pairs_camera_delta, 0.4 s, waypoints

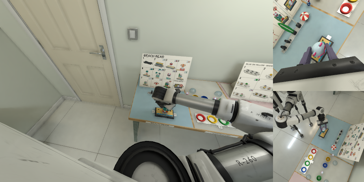R 212 94 615, 45 35 82, 56 61 -56, 45. Base. Head 19 47. Camera 1425, 0 -68 -73

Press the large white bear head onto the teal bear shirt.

position x=+0 y=-2 z=-2 rotation rx=-0.7 ry=-0.5 rz=+0.4 grip=-10 | base forward=+0 left=+0 turn_left=+0.0
